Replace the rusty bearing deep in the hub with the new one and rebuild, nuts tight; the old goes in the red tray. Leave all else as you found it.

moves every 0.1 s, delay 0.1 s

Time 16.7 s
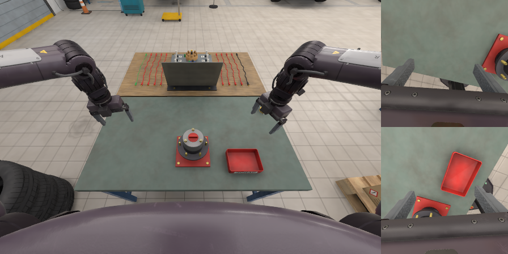C555 R578621345500600500541500409110e612527283 L418621345500600500598500518110e385527283 E500555

R500520499e498521503 L500520498e502521503
R500518499e498519503 L500518498e502520503
R500517498e498518502 L500517499e503519503
R500519498e498520503 L500520499e503520503
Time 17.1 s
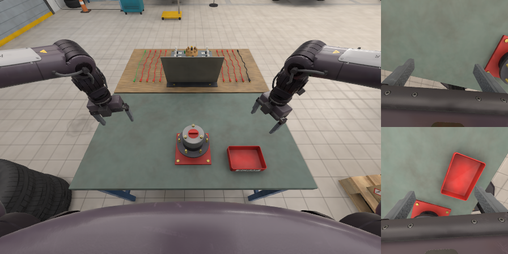C555 R578621345500600500541500409110e612527283 L418621345500600500598500518110e385527283 E500555

R500519499e498521503 L500519499e503520503
R500515499e498519502 L499515498e502519502
R500509499e498513502 L500508499e502513502
L500502499
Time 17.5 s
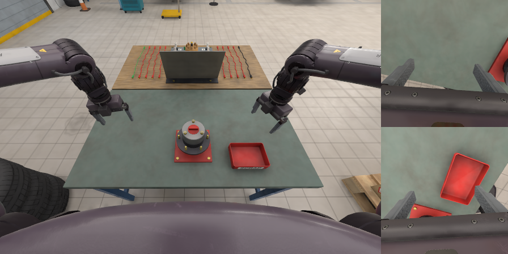C555 R578620345500600500541500409110e612527282 L418620345500600500598500518110e385526283 E500555

hold
L500500498
hold
hold
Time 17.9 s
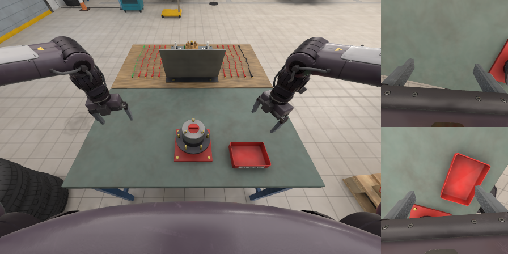C555 R578619345500600500541500409110e612527282 L418619345500600500598500518110e385526283 E500555

R488497500500508500460
R473495502500516500460
R457494503500518500460
R445494505500519500460
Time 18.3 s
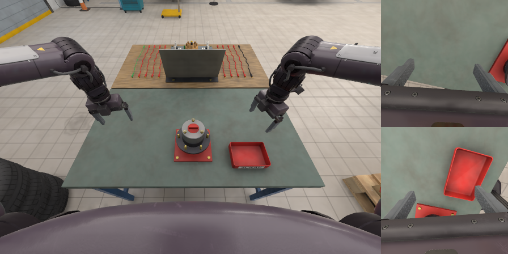C555 R572618346500600500529500404107e609527285 L418619345500600500598500518110e385526283 E500555

R438496506500518499460e464496531
R437497506500517500460e459496531
R437496506500517500460e457499529
R438496505500517500467e451495526
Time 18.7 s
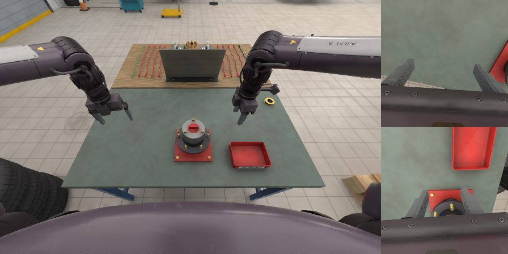C555 R547616349500600500503500400052e596525297 L418619345500600500598500518110e385526283 E500555

R438497506501517500500e449496522
R439497506501518500500e449501519
R440498505500519501500e446501515
R444497505500519501500e447500510
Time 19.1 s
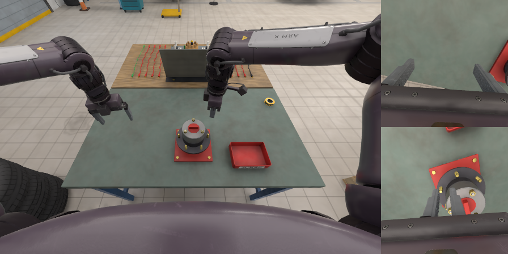C555 R519615352501600500476500403019e575523307 L418619345500600500598500518110e385526282 E500555

R458497504501518500500
R473498502501515500500
R489500500500509501500
R499500499
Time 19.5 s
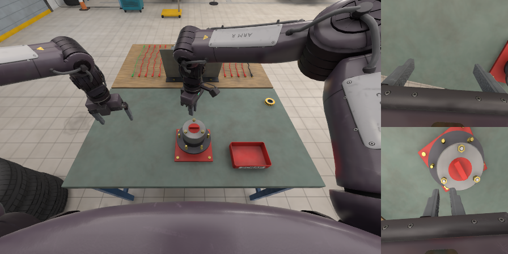C555 R500614354501600500452500413019e558524310 L419619345500600500598500518110e386526282 E500555

R502499499
hold
hold
hold
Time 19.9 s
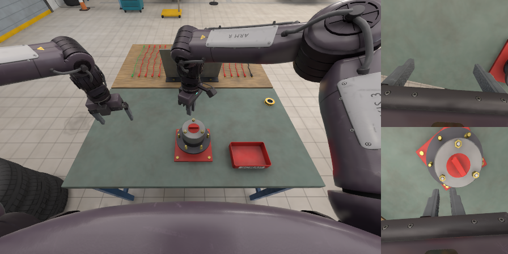C555 R499614354500600500449500414019e556525310 L419619345500600500598500518110e385526282 E500555

R503500499
R504500499
hold
hold
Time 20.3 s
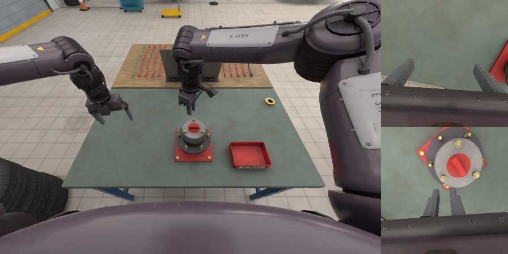C555 R499615354500600500449500414019e557525310 L419619345500600500598500518110e385526282 E500555

hold
hold
R505509497
R509519496
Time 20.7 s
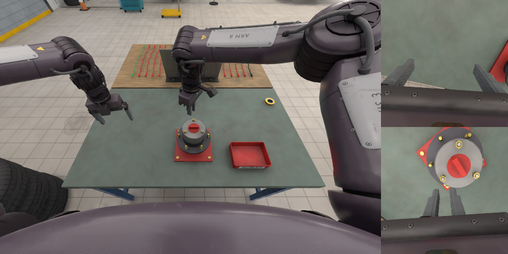C555 R499615354500600500449500414019e557525310 L419619345500600500598500518110e385526282 E500555

R509523496
R506522497
R504519498
R501514499
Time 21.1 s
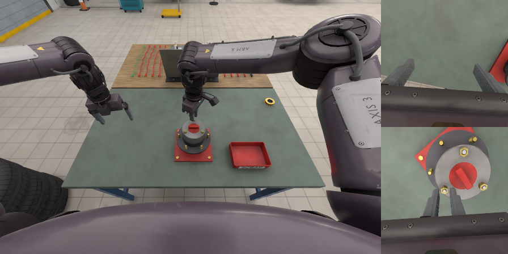C555 R502625353500600500449500414019e559530311 L418619345500600500598500518110e385526282 E500555

R501507499
hold
hold
R501499498500500500481
hold
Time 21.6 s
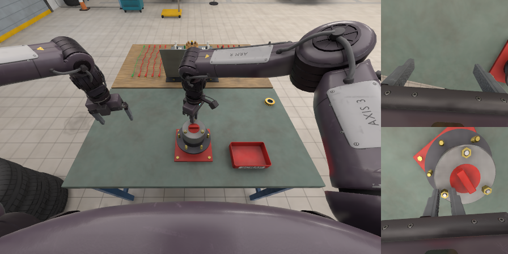C555 R502628353500600500449500414019e560532312 L418619345500600500598500518110e385526282 E500555

hold
hold
hold
hold
hold
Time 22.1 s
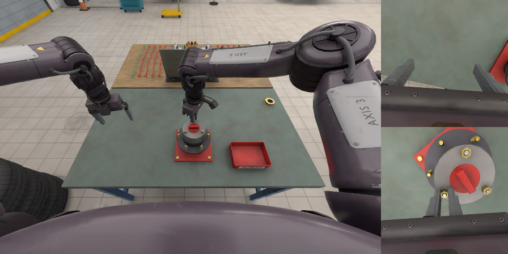C555 R502628353500600500449500414012e559532312 L418619345500600500598500518110e385526282 E500555

hold
R501499499500476500500e494492498
R501499499500453500500
R501499499500445500500
R501499499500445500500e490486496
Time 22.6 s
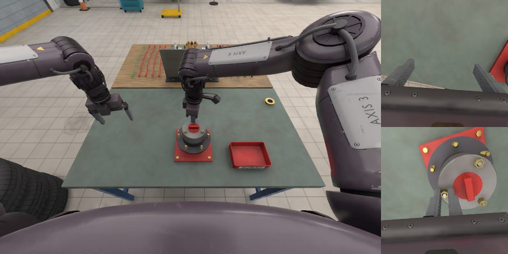C555 R502628353500600500492500400012e558529311 L418619345500600500598500518110e385526282 E500555

R501499499500444501500
R501499499500444501500
R501499499500444500500e495498499
R501499499500444500500
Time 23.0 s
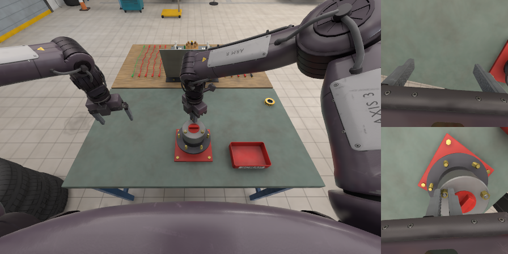C555 R502628353500600500570500429012e555523310 L418619345500600500598500518110e385526283 E500555

R501499499500444500500e497501500
R501499499500444500500e499505502
R501499499500445500500e499503501
R501499499500445500500e497501500
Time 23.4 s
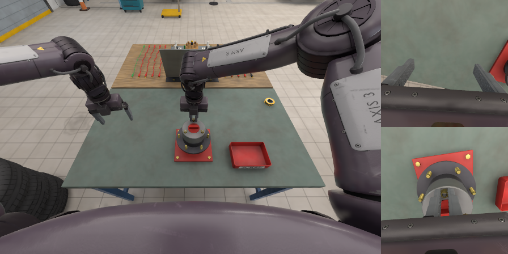C555 R502628353500600500600500505012e554523309 L418619345500600500598500518110e385526282 E500555

R501499499499444500500e497501500
R501499499499444500500e497502501
R501499499500444500500e498503501
R501499499500444501500e498501500
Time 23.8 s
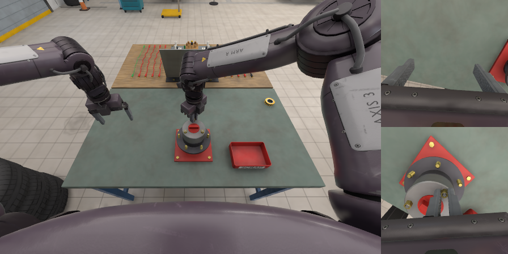C555 R502628353501600500562499578012e554522309 L418619345500600500598500518110e385526283 E500555

R501499499499444501500e497500500
R501499499500444500500e497502501
R501499499500445500500e498503501
R501499499500445500500
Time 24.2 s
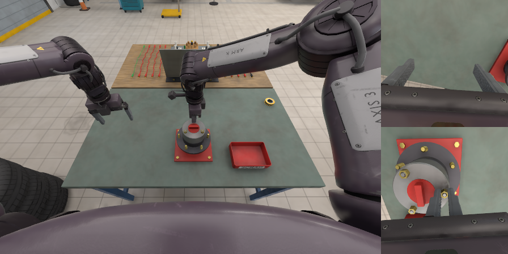C555 R502628353500600500482500598012e554522309 L418619345500600500598500518110e385526283 E500555

R501499499500444500500
R501499499500448500500
R501499499500468500500
R501499499500489500500
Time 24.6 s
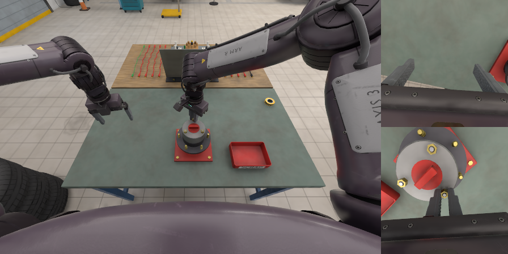C555 R502627353500600501418500558012e551518307 L418619345500600500598500518110e385526283 E500555

hold
hold
R501499499500500500510
R501499499500500500507
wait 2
